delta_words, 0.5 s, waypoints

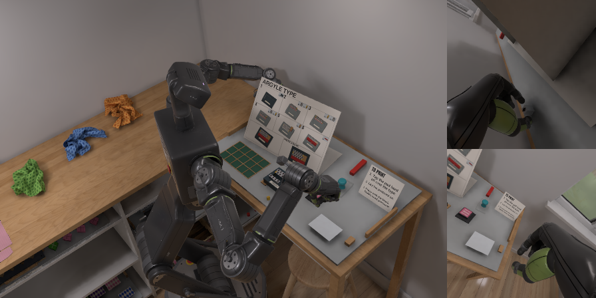R 190 1122 942, 0 100 -1, 83 1 56, 5, tips 15 32 124, 15 61 125, 6 43 74, -10 41 66, -21 39 59. L 181 1398 1741, 29 95 15, -57 4 82, 15, tips 15 -25 125, 15 -67 126, 7 -43 74, -9 -40 66, -21 -39 59. Base. Camera 1438, -7 67 73, 99 11 0

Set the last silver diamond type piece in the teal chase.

R right 0 open 1t500500500i500501500m501500499r500500499l500500500 L right 1 down 4 near 1 tipaway 0 close 6t500494500i500506500m500500500r500500499l500500500 B500500500
